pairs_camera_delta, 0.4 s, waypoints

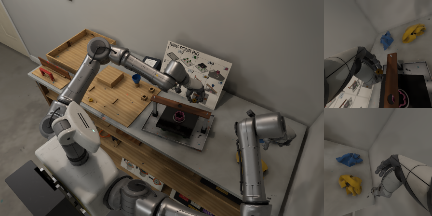R 426 138 923, 1 64 77, 92 -32 25, 46, tips 14 20 134, 25 82 135, 6 82 135, -11 43 71. L 166 -41 1238, 0 62 78, -99 10 -8, 17, tips 16 -36 133, 25 -68 135, 7 -70 135, -11 -46 60. Base. Camera 2002, 0 -64 -77

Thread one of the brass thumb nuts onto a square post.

R: position x=+0 y=+0 z=+0 rotation rx=+0.0 ry=-0.1 rz=+0.0 grip=+1 thumb thumb_x=+0 thumb_y=+0 thumb_z=+0 index index_x=+0 index_y=-1 index_z=+1 middle middle_x=+0 middle_y=+0 middle_z=+0 ring ring_x=+0 ring_y=+0 ring_z=+0 | L: position x=+66 y=+33 z=-42 rotation rx=+0.2 ry=+5.3 rz=+6.0 grip=-15 thumb thumb_x=+0 thumb_y=-12 thumb_z=-4 index index_x=-1 index_y=+4 index_z=-1 middle middle_x=+0 middle_y=+9 middle_z=-4 ring ring_x=+0 ring_y=+1 ring_z=+1 | base forward=+0 left=+0 turn_left=+0.0
